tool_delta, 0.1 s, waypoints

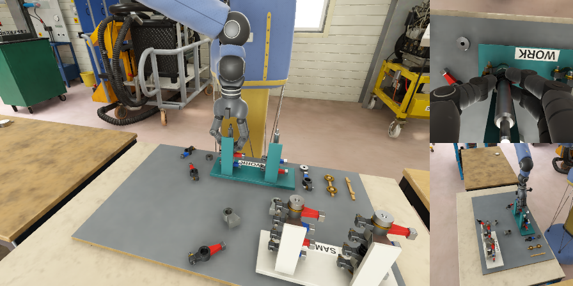R 46 403 668, 0 100 2, 96 1 -28, 12, tips 0 -18 176, 15 15 178, -15 19 178. Base. Camera 525, -1 51 86, 100 1 0

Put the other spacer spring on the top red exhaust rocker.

R501500500500500500504t500497500i500503500m500503500 B500500500
